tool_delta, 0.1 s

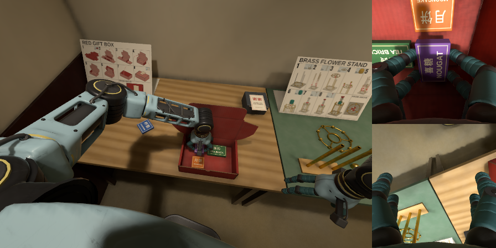R 371 513 95, -1 100 0, -85 -1 52, 112, tips 19 -66 131, 19 66 131, -19 66 131, -19 -66 131. L 62 657 346, 1 100 8, -99 0 15, 39, tips 19 26 131, 19 -29 130, -19 -28 131, -19 27 131. Base. Head 20 54. Camera 1474, 0 81 58, 100 0 0

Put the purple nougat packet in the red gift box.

R500500500500500500500t500500500i500500500m500500500r500501500 L501499526500499500486t500493499i500512497m500514497r500487497 B500500500
